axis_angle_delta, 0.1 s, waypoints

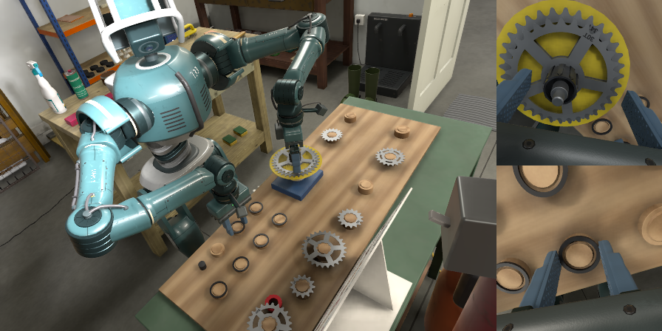R 357 -125 35, 1 1 -100, -14 -99 -1, 42. L 409 105 134, 1 -1 -100, 63 -78 1, 98. Base. Camera 868 -501 774, -56 51 -65, 76 62 -17

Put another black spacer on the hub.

right position: 0.0 0.0 0.4; rotation: -0.20 0.88 0.43 0.2; gripper: 3.6
left position: 0.2 0.2 3.4; rotation: -0.18 0.94 0.28 0.4
base: 0.0 0.0 0.0
